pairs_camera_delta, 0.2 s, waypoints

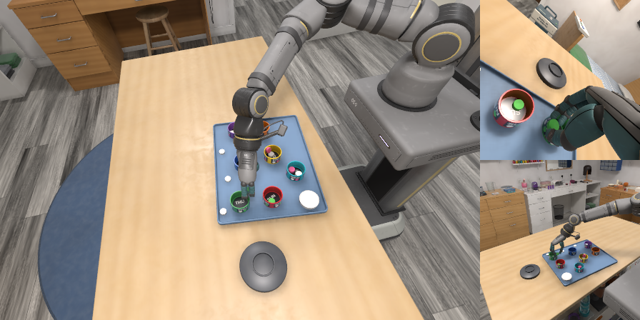R 27 72 620, 7 59 81, -20 80 -56, 14, tips 13 26 104, 20 53 105, 6 53 104. Base. Camera 606, -6 -59 -81

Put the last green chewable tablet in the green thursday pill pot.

position x=-16 y=+23 z=-4 rotation rx=-0.3 ry=-0.9 rz=-0.5 grip=-2 thumb thumb_x=+0 thumb_y=+1 thumb_z=+0 index index_x=+0 index_y=-1 index_z=-1 middle middle_x=+0 middle_y=-1 middle_z=+0 | base forward=+0 left=+0 turn_left=+0.0
